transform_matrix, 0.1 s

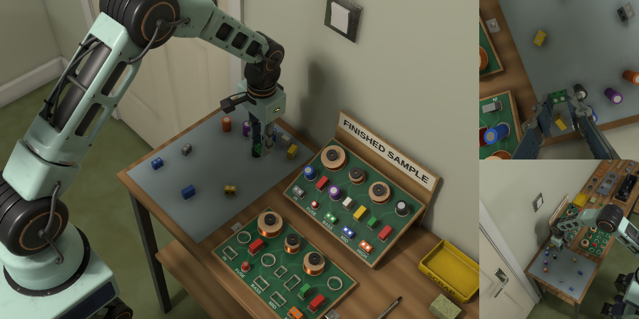R 576 24 96, 1 1 -100, 4 100 1, 25. Base. Camera -57 -614 1131, 42 48 -77, 74 -67 -1
matrix: -0.999 0.042 0.015 0.576 0.042 0.999 0.006 0.024 -0.015 0.007 -1.000 0.096; gripper: 0.025
base: 0.000 0.000 0.000

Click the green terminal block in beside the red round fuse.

matrix: -0.999 0.038 0.005 0.533 0.038 0.999 0.004 -0.022 -0.005 0.004 -1.000 0.096; gripper: 0.000
